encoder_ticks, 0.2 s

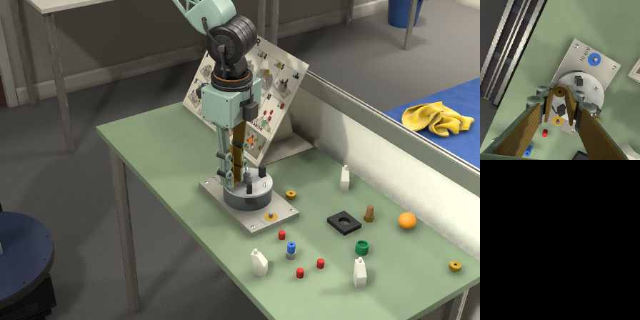R joints -11 55 83 0 42 -167, 922 166 858, 0 0 -100, 4 100 0, 24. Torso joints 157. Base. Camera 1599 -835 1693, -46 70 -55, 83 55 1
1928,2678,2992,2050,2521,144,24,157,0,0,2048

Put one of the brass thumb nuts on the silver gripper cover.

1928,2679,2992,2049,2520,290,13,157,0,0,2048
